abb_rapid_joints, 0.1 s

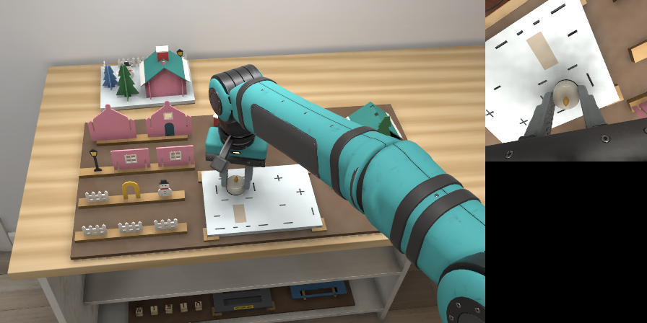R joints -39 8 103 0 69 36, 573 412 44, 0 0 -100, -5 100 0, 34. Camera -108 299 841, 67 10 -73, 18 -98 3
MoveAbsJ [-38.9,7.8,103.0,-0.2,69.0,36.0], vmax, fine, tool0;
g_MoveTo 34.2;

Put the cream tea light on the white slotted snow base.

MoveAbsJ [-38.9,8.0,103.4,-0.2,68.4,36.0], vmax, fine, tool0;
g_MoveTo 0.1;
